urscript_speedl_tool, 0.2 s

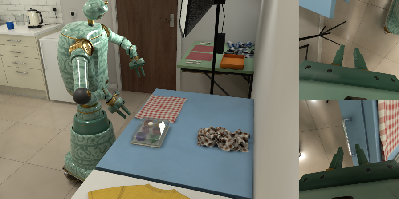R -166 888 1653, 67 74 -1, 72 -65 -24, 34. L -78 778 2094, 34 94 -8, -91 35 21, 26. Base. Camera 1638, -1 43 90, 100 2 0

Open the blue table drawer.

speedl(in_tool([-0.045, -0.023, 0.048, -0.29, 0.12, -0.05]), a=5) # right
rq_move(176) # right
speedl(in_tool([0.000, 0.000, 0.000, 0.00, 0.00, 0.00]), a=5) # left
rq_move(194) # left
set_base([0.000, 0.000, 0.00])
